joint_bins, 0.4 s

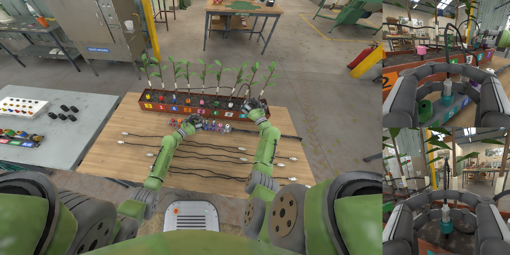R joints 30 2 36 50 110 -52 9, 709 -355 956, 97 25 5, 25 -97 -2, 0, tips 19 -6 132, 18 4 132, -18 10 130, -18 -12 130. L joints -13 -7 27 65 110 -37 -1, 621 -60 891, 71 -70 1, -70 -71 2, 0, tips 18 8 130, 18 -2 130, -18 -8 129, -18 14 129. Torso joints 684. Base. Head 0 55. Camera 107 -2 1520, 57 0 -82, 0 -100 0

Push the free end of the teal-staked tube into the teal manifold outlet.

128 130 125 127 131 127 124 0 128 108 144 128 153 154 128 150 151 128 107 150 128 130 124 127 132 127 123 0 128 147 142 128 103 152 128 107 149 128 148 148 128 128 128 128 128 128
